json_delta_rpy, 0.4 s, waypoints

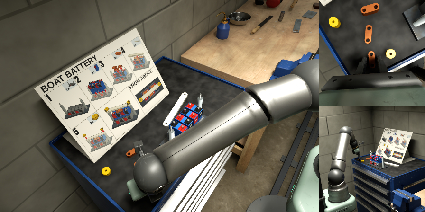R 491 448 976, 26 -11 -96, -41 -91 -1, 31. Camera 269 608 1603, 47 -51 -72, -78 -63 -7

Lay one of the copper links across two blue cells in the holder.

{"arm": {"position": {"x": -0.3, "y": -0.3, "z": -0.5}, "grip": 0.00}}
